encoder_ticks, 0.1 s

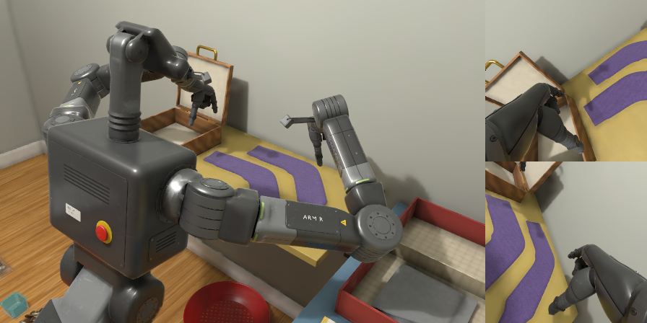R joints 81 56 -47 112 72 -75 9, 548 -215 153, 22 -2 -97, 77 62 16, 72, tips 15 -12 123, 15 106 124, 6 43 75, -10 40 66, -21 39 60. L joints 103 46 -69 120 67 -97 68, 496 157 160, 0 0 -100, -100 0 0, 72, tips 15 12 123, 15 -106 124, 6 -43 75, -10 -40 66, -21 -39 60. Torso joints 167. Base. Camera -426 -638 733, 70 49 -52, 59 -81 3
2971,2680,1518,3327,2867,1195,2148,72,15,-12,123,15,106,124,6,43,75,-10,40,66,-21,39,60,3224,2569,1264,3409,2815,942,2822,72,15,12,123,15,-106,124,6,-43,75,-10,-40,66,-21,-39,60,167,0,0,2048

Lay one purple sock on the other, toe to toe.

2982,2673,1512,3321,2880,1137,2226,72,15,-12,123,16,106,124,6,43,74,-10,40,67,-21,39,60,3224,2569,1264,3409,2815,942,2822,72,15,12,123,16,-106,124,6,-43,75,-10,-40,66,-21,-39,60,167,0,0,2048
